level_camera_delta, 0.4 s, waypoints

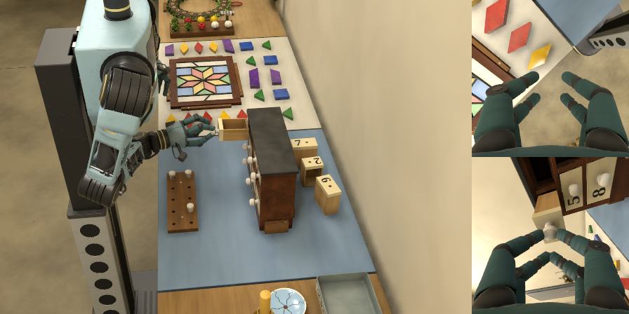R -86 1011 1358, 92 -1 39, -10 96 27, 13, tips 18 -15 129, 19 15 130, -19 4 126, -19 -6 127. L -286 1079 1648, 8 99 -7, -64 0 -77, 30, tips 19 23 131, 19 -23 131, -19 -23 131, -19 23 131. Base. Camera 1215, 0 64 77, 100 0 0

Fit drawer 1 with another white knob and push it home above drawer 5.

R537504504500502500487t500523488i500463476m500475482r500524483 L500500500500500500501t500500500i500500500m500500500r500500500 B500500500
